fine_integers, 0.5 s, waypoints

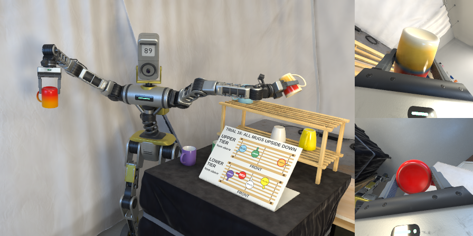R 538 -335 384, 26 11 -96, 54 -84 5, 76. L 176 819 453, -67 73 12, 65 51 56, 80. Base. Camera 1987 797 784, -91 -28 -29, -31 95 3
53819,-33516,38379,-29448,-8819,-4440,7609,17575,81871,45252,-1794,-15533,-11561,7983,0,0,0

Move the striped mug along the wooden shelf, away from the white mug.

53750,-33531,38503,-29457,-8820,-4452,6590,15780,94312,38938,-9128,-15125,-10130,5454,-2,-2,-3
